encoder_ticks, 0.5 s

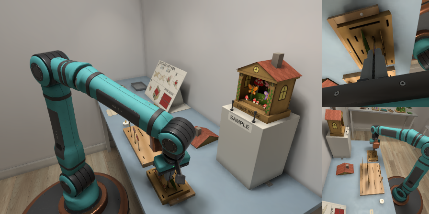R joints 62 1 109 10 85 -148, 341 -453 61, 3 29 -96, -99 11 0, 2. Camera 65 -889 587, 46 78 -44, 85 -52 -3
2757,2054,3285,2158,3017,365,2

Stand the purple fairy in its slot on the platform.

2757,2054,3284,2157,3017,365,15
